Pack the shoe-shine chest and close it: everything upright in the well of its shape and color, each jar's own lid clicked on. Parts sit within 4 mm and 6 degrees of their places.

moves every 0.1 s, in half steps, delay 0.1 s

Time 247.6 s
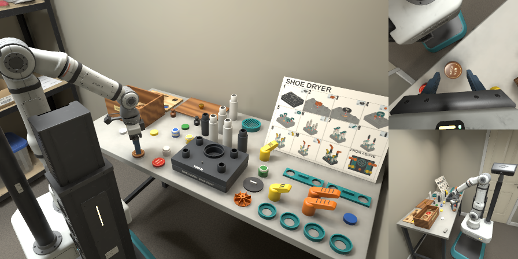C533 R434683485500600500467500594065e375565445

R500524500
R500514500
hold
hold
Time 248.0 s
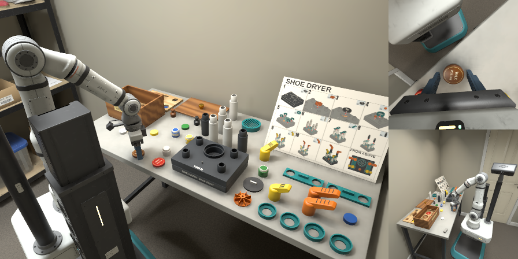C533 R434688485500600500467500594065e378565447

hold
R500500500500500500474
hold
hold
hold
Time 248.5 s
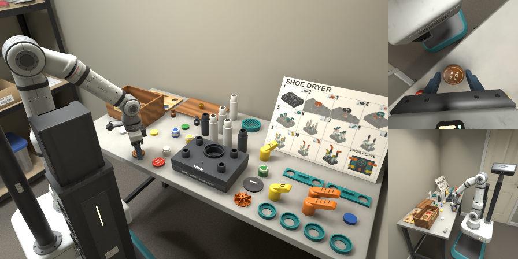C533 R434688485500600500467500594053e378565447

hold
hold
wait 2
R498490501
R498476501
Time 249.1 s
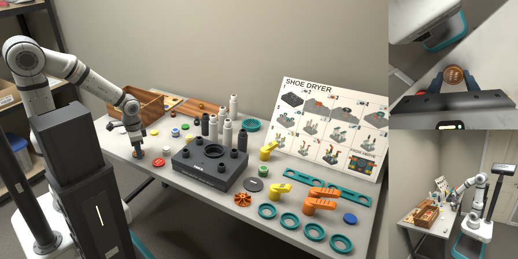C533 R434688485500600500467500594051e378565446

R499442505
R497410518
R494384555
R489380593500498500500
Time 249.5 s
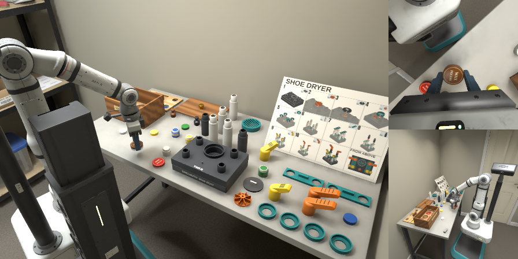C533 R433672490500600500467500594051e370566440

R485396629
R480420648501496502500
R480456660501496502500
R481484661501496502500
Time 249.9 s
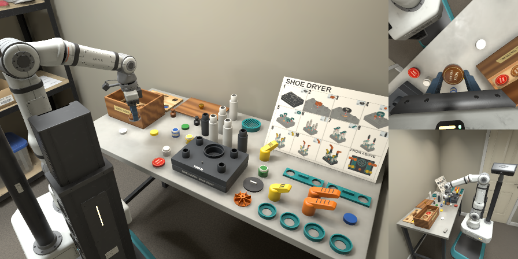C533 R430655517500600499465501594051e377565447

R481504661503496501500
R481508661503496501500
R481510661
R481512661500496500500
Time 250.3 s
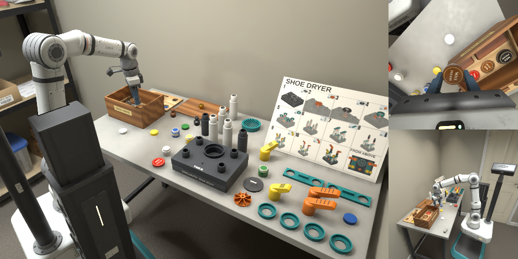C533 R427655549500600499463501593051e388569469

R482512651
R483510634503496501500
R489506593503498501500
R496504554
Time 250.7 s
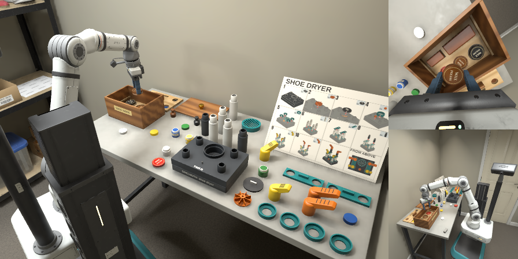C533 R423657575500600499461501592051e392577489

R499502522
hold
hold
hold
R499522503
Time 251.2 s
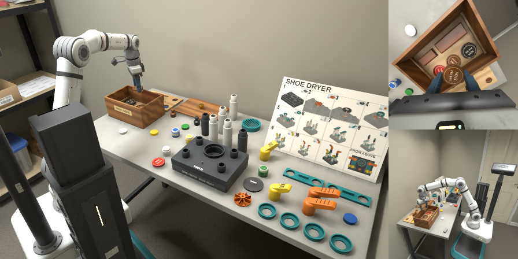C533 R423657577500600500461500592051e393578491

R499546503
R499576503
R501588502
R500586500
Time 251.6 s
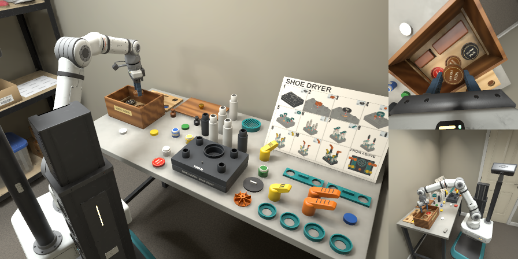C533 R423668578500600500461500592051e394580495

R500572500
R500550500
R500532500
R500516500
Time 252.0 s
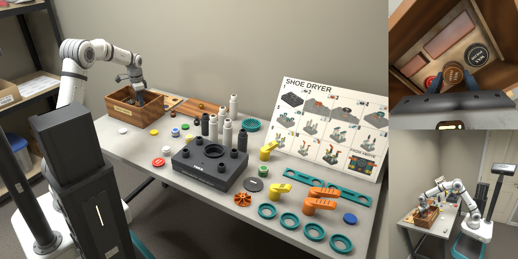C533 R423681578500600500461500592051e395583498

hold
hold
R500502500500500500510
R500502500500500500506
hold
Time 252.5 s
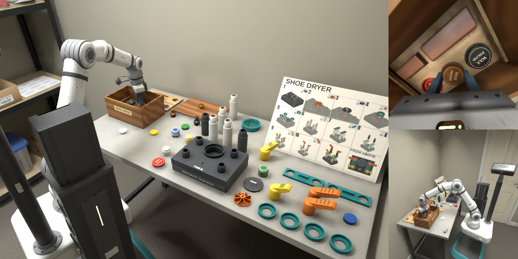C533 R423682578500600500461500592051e395583498

hold
hold
hold
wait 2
R500490500
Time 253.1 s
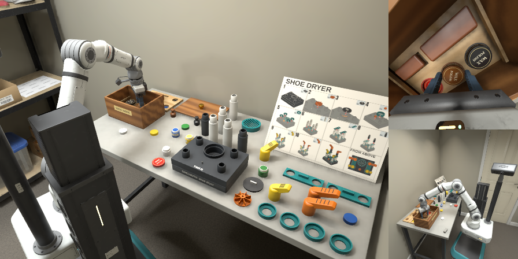C533 R423682578500600500461500592057e395583499

R500476500
R501444497
R502418492
R511400468
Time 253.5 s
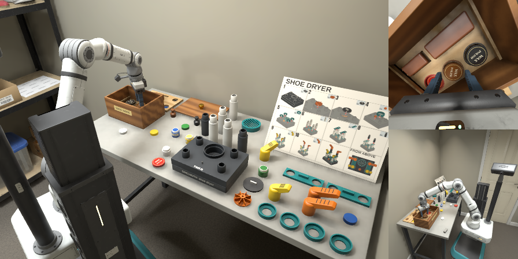C533 R423673577500600500461500592057e394580495

R518404437500502500503
R531428401
R538458374500502500504
R545484358498502501500
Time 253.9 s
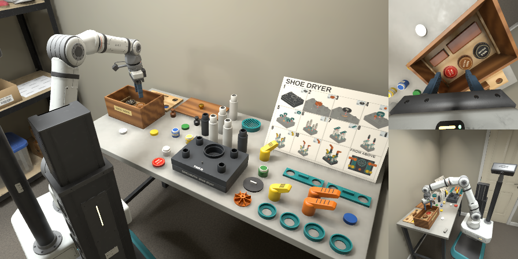C533 R429658560500600501462500592061e391572478

R545494355
R547506354497504499500
R547512354499504498504
R547524354
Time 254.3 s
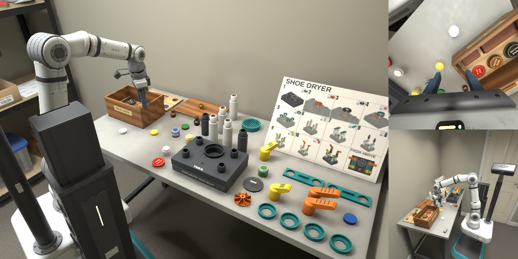C533 R438658531500600501464500593065e386567459

R547536354
R547550354497502499500
R547556354497504499500
R547558354
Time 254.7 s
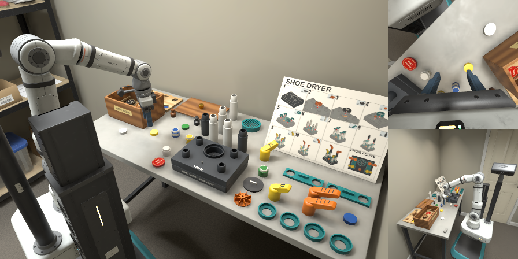C533 R446666502500600501465499594065e382566450

R547556354497504499500
R543548364
R538540381
R525526419
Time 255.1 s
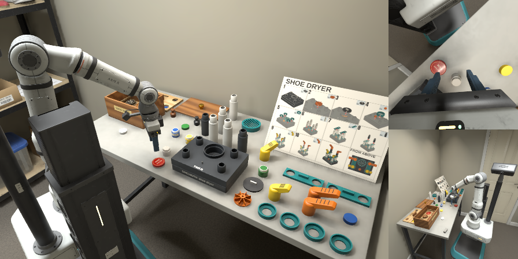C533 R454676476499600501467499594065e382566448

R517514455
R507504481
hold
hold
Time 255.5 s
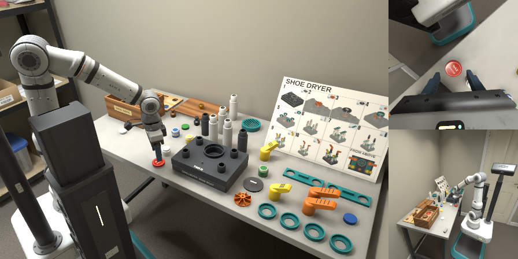C533 R456678469500600500467500594065e383566447

hold
R501524502
R502548503
R501552502
R501538502
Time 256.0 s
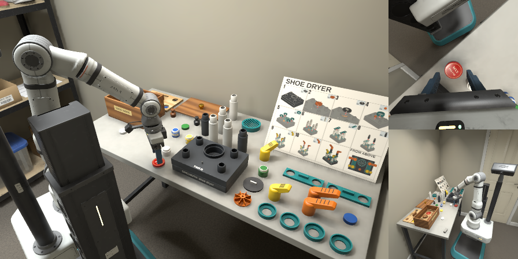C533 R457684470500600500467500594065e388566449

R500522500
R500514500
R500506500
hold
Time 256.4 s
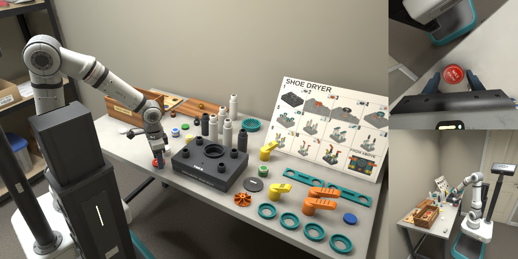C533 R457688470500600500467500594065e391567450

hold
R500500500500502500475
hold
hold
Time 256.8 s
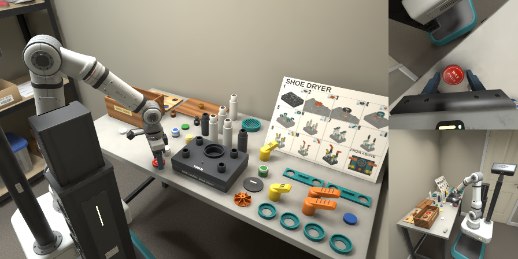C533 R457688470500600500467500594064e391567450

hold
hold
hold
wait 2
R500490500
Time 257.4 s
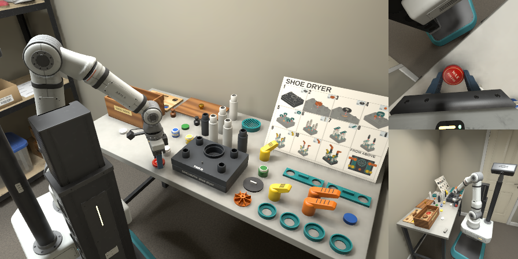C533 R457688470500600500467500595051e391567450

R500478500
R498448504
R497420514
R491394543
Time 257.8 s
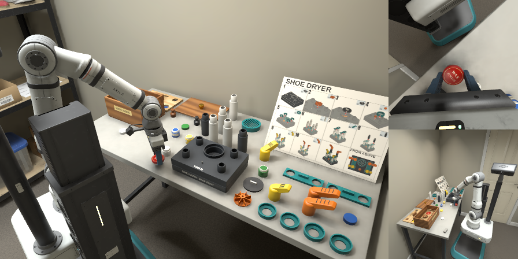C533 R456679471500600500467500595051e384566448

R485388575
R476402611500502500500
R472426634
R470458647501504502500
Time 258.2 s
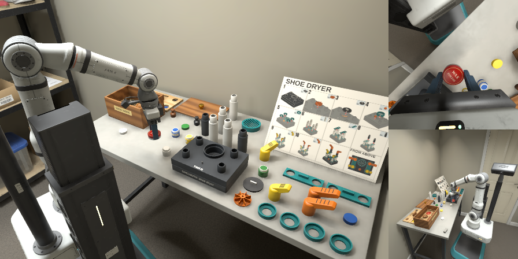C533 R453659490501600499468501595051e378565446

R471482649
R471496649503504501500
R472502650
R470504650503502501500
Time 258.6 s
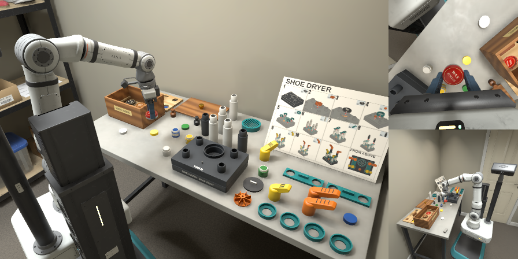C533 R447657520501600499471501596051e386567456

R470504650501502502500
R470502650501504502500
R471504649
R474504638503502501500
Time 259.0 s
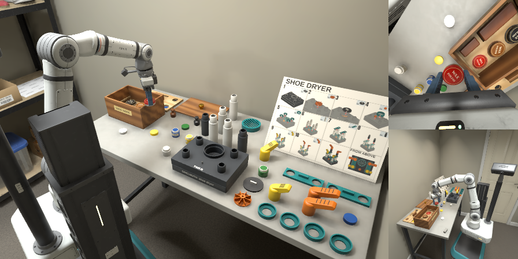C533 R441657549500600499473501596051e394571474

R477504620503502501500
R484504582
R490504546
R499502517
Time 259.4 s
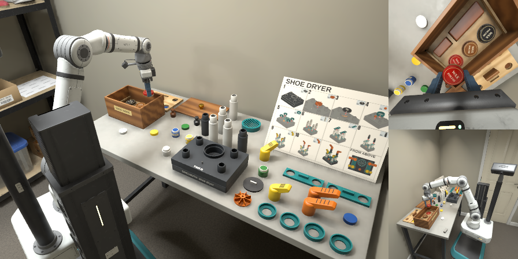C533 R438658566500600500474500596051e397576486

hold
R501500502
hold
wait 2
R500522500
